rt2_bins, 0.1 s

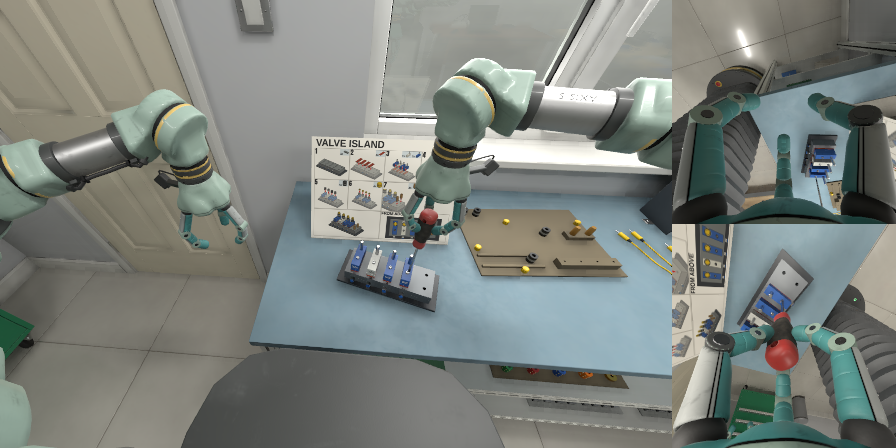R 480 -143 1021, 1 -1 -100, -99 15 -1, 25, tips 0 -21 145, 17 9 145, -19 9 146. L 458 278 980, 0 1 -100, 96 27 0, 62, tips 0 39 147, 34 -19 146, -34 -20 146. Base. Head 5 46. Camera 107 7 1393, 69 6 -72, 8 -100 0

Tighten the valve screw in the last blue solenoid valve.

0 129 128 128 128 128 173 237 128 128 128 128 128 128 128 128 128 128 128 128 128 128 128 143 128 128 128 128 128 128 128 128 128 128 128 128 128 128
